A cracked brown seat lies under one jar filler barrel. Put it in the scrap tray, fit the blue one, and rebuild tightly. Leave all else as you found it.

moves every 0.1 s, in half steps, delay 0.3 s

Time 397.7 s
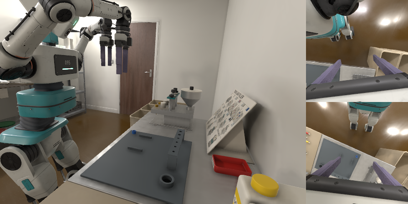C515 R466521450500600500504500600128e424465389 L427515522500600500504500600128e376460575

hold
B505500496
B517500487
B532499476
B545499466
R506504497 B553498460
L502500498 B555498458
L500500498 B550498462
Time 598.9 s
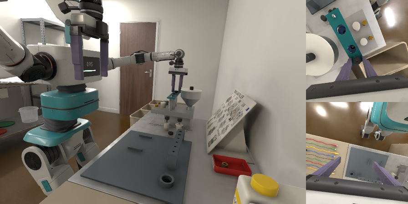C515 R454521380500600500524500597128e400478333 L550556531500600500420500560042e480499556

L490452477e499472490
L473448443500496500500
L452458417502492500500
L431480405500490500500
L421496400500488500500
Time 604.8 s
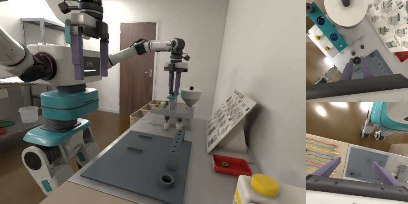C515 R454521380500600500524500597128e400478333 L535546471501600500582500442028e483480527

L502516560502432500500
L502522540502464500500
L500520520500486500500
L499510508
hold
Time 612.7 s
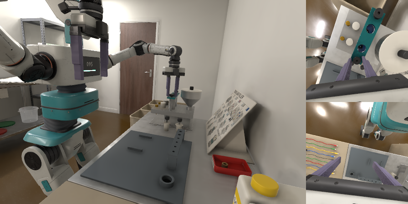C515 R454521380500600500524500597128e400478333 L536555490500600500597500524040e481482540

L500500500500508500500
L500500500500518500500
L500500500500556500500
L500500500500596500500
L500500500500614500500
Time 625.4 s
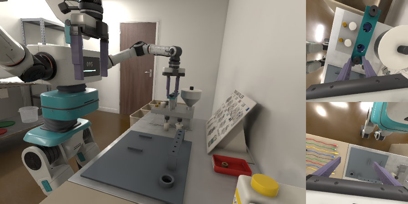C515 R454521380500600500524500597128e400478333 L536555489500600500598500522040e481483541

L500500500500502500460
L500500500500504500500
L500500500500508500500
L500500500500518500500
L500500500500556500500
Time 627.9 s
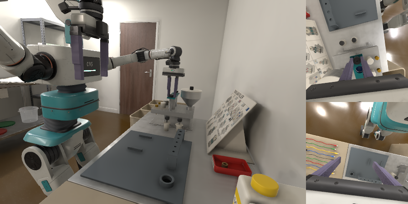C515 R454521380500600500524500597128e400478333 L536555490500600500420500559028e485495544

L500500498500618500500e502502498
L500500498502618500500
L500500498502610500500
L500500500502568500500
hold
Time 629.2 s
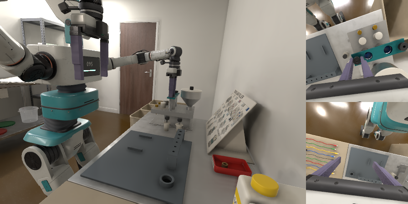C515 R454521380500600500524500597128e400478333 L536556490500600500547500588028e485498544

L500500500500444500500
L500500500500404500500
L500500500500386500500e496488500
L500500500500384500500
L500498500500384500500
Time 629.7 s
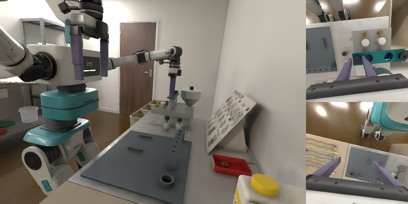C515 R454521380500600500524500597128e400478333 L536555490500600500505500600040e485498544

L500500500500382500500
L500500500500382500500
L498500500500384500500e496486500
L498500500500384498500
L500500500500384498500
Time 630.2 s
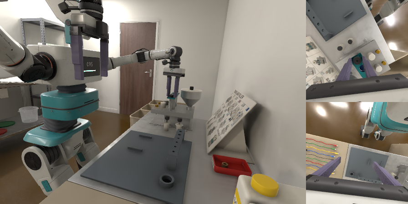C515 R454521380500600500524500597128e400478333 L536555490500600500412500548040e485496544

L500500500500382500500
L502500500500382500500
L502500500500384500500e496486498
L500500500500384500500
L498500500500384498500
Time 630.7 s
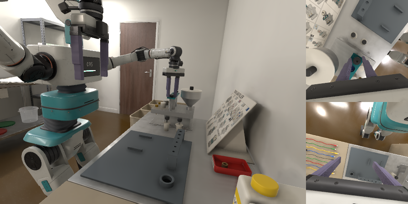C515 R454521380500600500524500597128e400478333 L536555490500600500418500442040e484493543

L500500500500384498500
L500500500500382500500
L500500500500382500500e494484495
L500500500500384500500
L500498498500384500500
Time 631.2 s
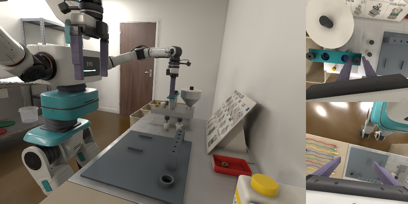C515 R454521380500600500524500597128e400478333 L536556490500600500516500401040e483490543

L500498500500384500500
L500500500500384500500
L500500500500382500500e495480493
L500500500500390500500
L500500500500434500500
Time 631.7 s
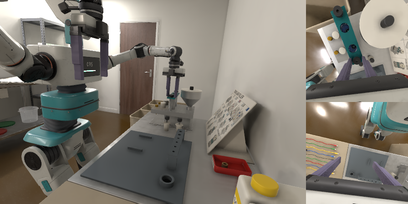C515 R454521380500600500524500597128e400478333 L536555490500600500596500471040e482486542

L500500500500478500500
hold
hold
L500500500500502500460
L500502500500504500500
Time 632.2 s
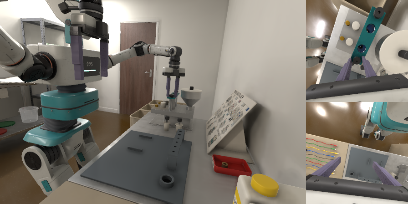C515 R454521380500600500524500597128e400478333 L536555490500600500597500523040e481483541

L500502500500508500500
L500500500500518500500
L500500500500556500500
L500500500500594500500
L500500500500612500500
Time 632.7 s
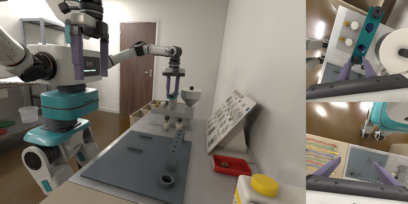C515 R454521380500600500524500597128e400478333 L536556490500600500599500516029e481484541

L500500500500616500500
L502500500500616500500
L502500500500614500500e502508500
L502500500500614500500
L502500500500616500500
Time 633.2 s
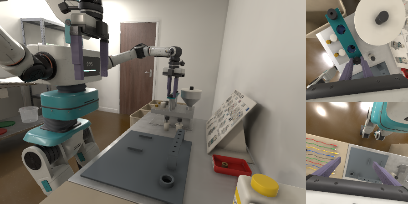C515 R454521380500600500524500597128e400478333 L536556490500600500565500424028e483488543

L502500500500616500500
L502500498500616500500
L502500498500616500500e502506500
L502500498500616500500
L502500498500616500500
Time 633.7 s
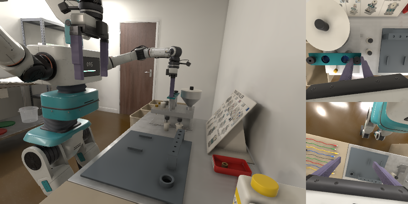C515 R454521380500600500524500597128e400478333 L536556490500600500462500408028e484492544

L502500498500616500500
L502500498500616500500
L500500498500612500500
L500500498500600500500e502502498
L500500498500586500500
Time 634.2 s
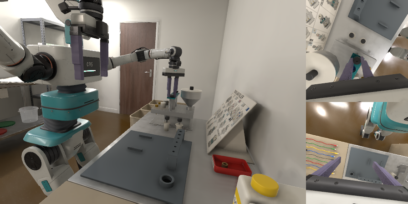C515 R454521380500600500524500597128e400478333 L536556490500600500400500493028e484494544

L500500498500580500500
L500500498500580502500
L500500498500580500500
L500500498500574500500
L500500500500548500500
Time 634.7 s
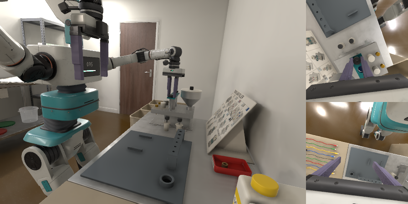C515 R454521380500600500524500597128e400478333 L536556490500600500428500569028e485496544

L500500500500520500500
hold
hold
L500500498500504500515
hold
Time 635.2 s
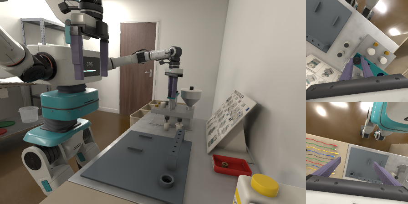C515 R454521380500600500524500597128e400478333 L536556490500600500455500590028e485497544

hold
hold
hold
L500500502
L500488502
L502468500500498500500
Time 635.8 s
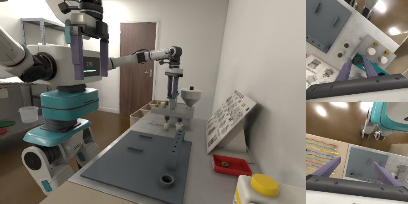C515 R454521380500600500524500597128e400478333 L536556489500600500457500590043e485497544

L510452481500488500500
L523446450500472500500
L535466423502458500500e519474401
L543506408502448500500
L540552415500444498500
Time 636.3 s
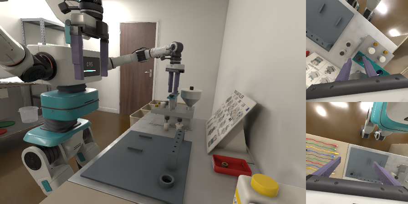C515 R454521380500600500524500597128e400478333 L539546485500600499448500585043e486493537

L528594440500442498500
L517614467500444498500
L509614485500450498500
L505594492498464498500
L502568498498482498500
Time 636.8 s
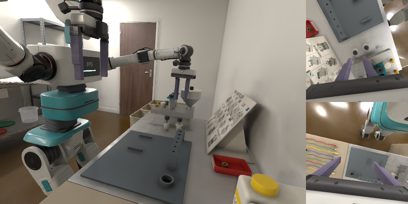C515 R454521380500600500524500597128e400478333 L547562466499600501412499548043e491499515

L502540500
hold
L500502500500500500500
hold
hold
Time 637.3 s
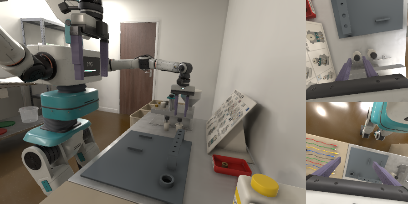C515 R454521380500600500524500597128e400478333 L548578465500600500405500532043e492507516

L498518502
L498538502
L500544502
L502538502
L500522500
L500506500
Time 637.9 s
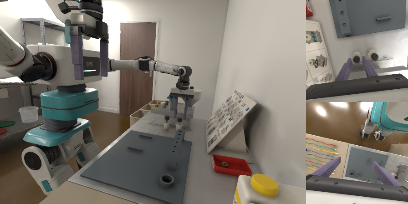C515 R454521380500600500524500597128e400478333 L547585465500600500405500532043e493510516

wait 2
L500500500500500500460
L500500500500500500460
L500500500500500500460
hold
L500500500500500500465
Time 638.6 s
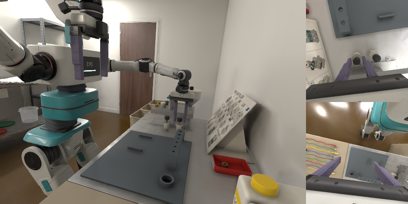C515 R454521380500600500524500597128e400478333 L547587465500600500405500532043e493511516

hold
L500488500
L500470500
L500448500
L500430500
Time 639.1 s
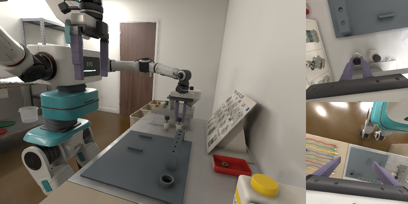C515 R454521380500600500524500597128e400478333 L547587465500600500405500532026e493511516

L500410502
L500388504
L499374510
L500372516
L500374524
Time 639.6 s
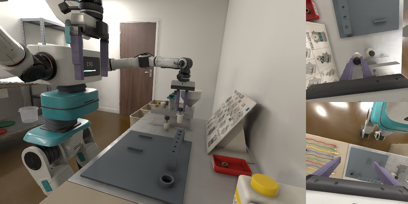C515 R454521380500600500524500597128e400478333 L547565466500600500405500532026e491501516

L499376532
L497382550
L497394570
L497418592
L497452612
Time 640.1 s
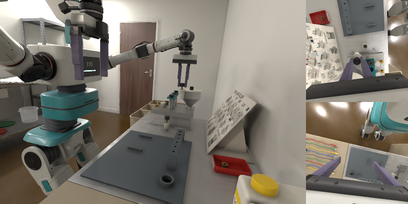C515 R454521380500600500524500597128e400478333 L547530474500600500405500532026e487486513

L496484626e485488593
L496508628
L495532616
L497556594
L498564564
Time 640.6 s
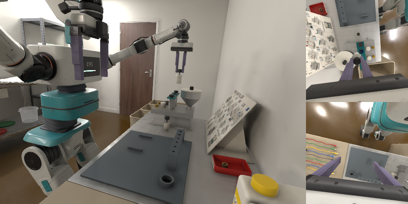C515 R454521380500600500524500597128e400478333 L547519505500600500405500532026e483481532

L499554530
L499536508
hold
L500502500
hold
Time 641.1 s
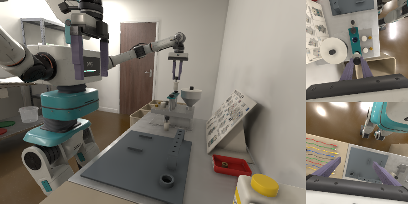C515 R454521380500600500524500597128e400478333 L546533520500600500405500532026e480488548

hold
L500518502500498500500
L500536504
L500544504
L500542500
L500542500
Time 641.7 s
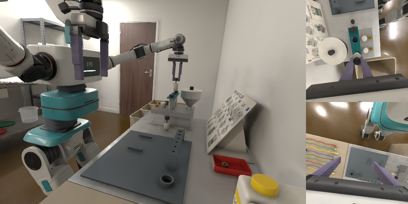C515 R454521380500600500524500597128e400478333 L546536520500600500405500531026e480490550

L500540500
L500538500
L500532500
L502518500
L500506500
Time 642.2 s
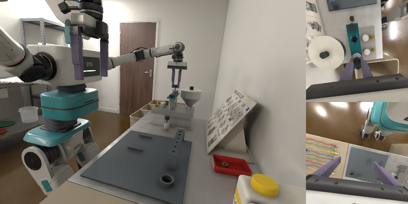C515 R454521380500600500524500597128e400478333 L546548521500600500405500531026e480495553

hold
hold
L502502500500500500517
hold
hold
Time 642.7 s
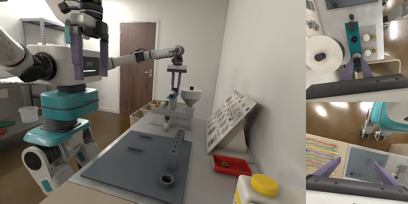C515 R454521380500600500524500597128e400478333 L546551521500600500405500531026e480496554

hold
L498488500
L498470500
L495456485e499474488
L490454461
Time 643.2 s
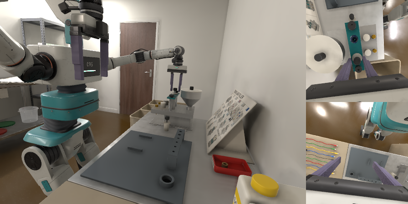C515 R454521380500600500524500597128e400478333 L546551521500600500405500531043e480496554

L478460432
L469476403
L463490384
L461502380
L465524386
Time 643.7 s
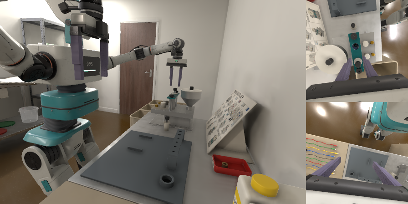C515 R454521380500600500524500597128e400478333 L542540506500600500405500531043e481490548

L468552396e516506459
L472578415
L480602438
L488612461
L494608479
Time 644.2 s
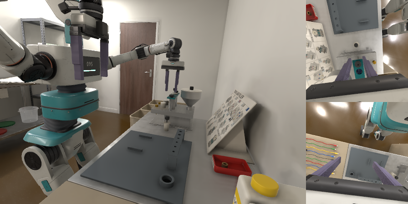C515 R454521380500600500524500597128e400478333 L532550477500600501405500531043e486491536

L497590490
L498564496
L500536500
L500514502
L500502500
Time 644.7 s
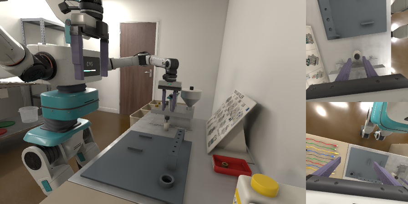C515 R454521380500600500524500597128e400478333 L530576471500600501405499531043e490502533

hold
hold
L500518502500502500500
L500536502
L500542502e502514498
L500536500e502510496
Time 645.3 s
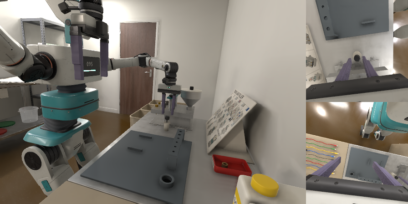C515 R454521380500600500524500597128e400478333 L530579471500600500405500531043e490503534

L500522500
hold
hold
hold
L500500500500500500460
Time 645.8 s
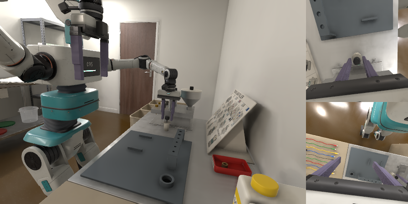C515 R454521380500600500524500597128e400478333 L530587471500600500405500532043e490506533

L500500500500500500460
L500500500500500500460
hold
hold
L500500500500500500473
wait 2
L500490500
L500472500
L500454500
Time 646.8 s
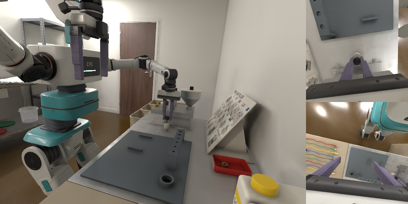C515 R454521380500600500524500597128e400478333 L530587471500600500405500532026e490506533

L500442500
L500424500
L502404502
L502392504
L501386508
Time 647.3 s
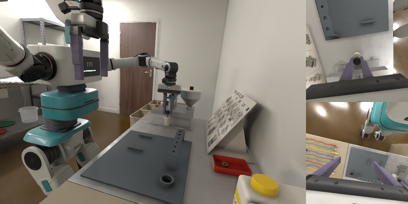C515 R454521380500600500524500597128e400478333 L530574471500600500405500532026e489500534

L503384512e485448493
L506384517e483448490
L509388529e483454492
L514394542
L520418562
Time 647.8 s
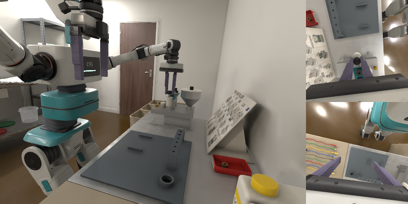C515 R454521380500600500524500597128e400478333 L531542474500600500405500532026e485487533

L528454585
L531494593500498500500
L528526585
L520540560
L509540529
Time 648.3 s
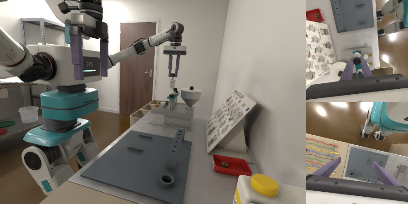C515 R454521380500600500524500597128e400478333 L537525493500600500405500532026e482482537

L503528508
L502512502
hold
L500500500
hold
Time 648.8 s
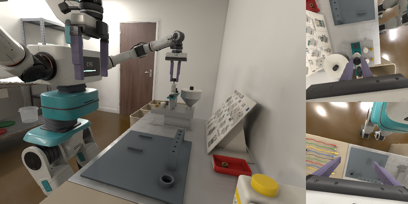C515 R454521380500600500524500597128e400478333 L540533501500600500405500531026e482487544

L500510500
L500528502
L500540502
L500542500
L500542500
L500542500e499510510
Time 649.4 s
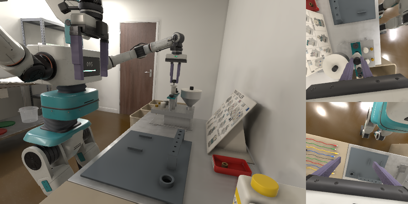C515 R454521380500600500524500597128e400478333 L540537502500600500405500531026e482489545

L500540500
L500534500
L500526500
hold
hold
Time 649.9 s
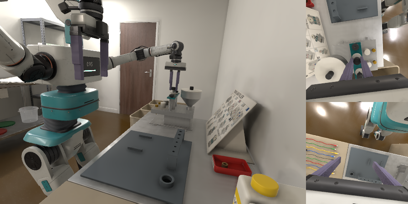C515 R454521380500600500524500597128e400478333 L540549501500600500405500531026e482493548

hold
L500502500500500500540
L500502500500500500540
L500502500500500500540
L500502500500500500535
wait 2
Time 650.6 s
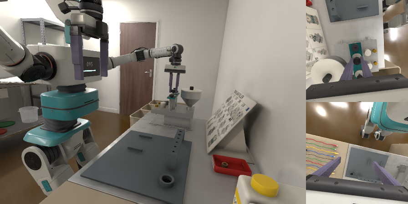C515 R454521380500600500524500597128e400478333 L540551501500600500405500531045e482494548

L500488500
L500468500
L494446501
L481428506
L454424516
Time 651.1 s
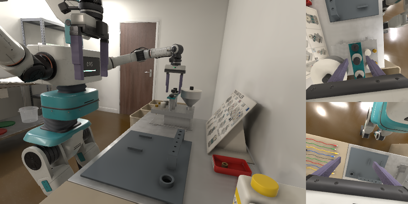C515 R454521380500600500524500597128e400478333 L540550502500600500405500531070e482493548

L421434525
L400452533
L394472534e447496569
L411486528
L436496520
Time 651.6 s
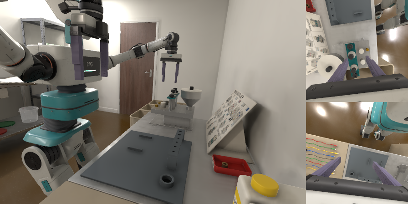C515 R454521380500600500524500597128e400478333 L527532506501600500405501531070e474487558

L461500512
hold
hold
hold
hold
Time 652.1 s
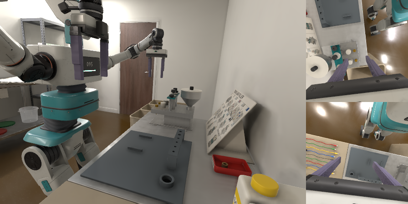C515 R454521380500600500524500597128e400478333 L509529512501600500405501531070e466488568

hold
hold
hold
hold
hold
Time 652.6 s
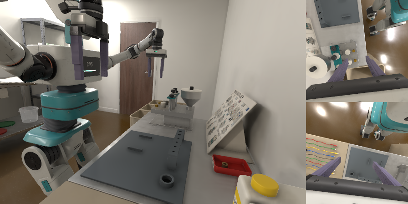C515 R454521380500600500524500597128e400478333 L509529512500600500405500531070e467488567

hold
hold
hold
hold
hold
